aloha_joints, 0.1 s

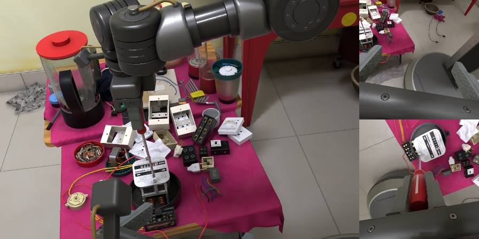R joints 12 -2 -2 77 66 -88 123, 446 -307 295, 0 0 -100, -12 -99 0, 20. L joints 59 28 -103 84 -37 32 -154, 369 45 428, -45 -74 -49, -87 50 5, 110. Torso joints 773. Camera 371 296 808, -1 -75 -66, -99 8 -9
[1.030, 0.491, -1.794, 1.474, -0.647, 0.567, -2.680, 1.00, 0.214, -0.036, -0.026, 1.343, 1.153, -1.537, 2.144, 0.18, 0.773]

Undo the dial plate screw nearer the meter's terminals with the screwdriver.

[1.030, 0.490, -1.795, 1.474, -0.647, 0.566, -2.681, 1.00, 0.213, -0.057, 0.016, 1.329, 1.102, -1.503, 2.205, 0.00, 0.773]
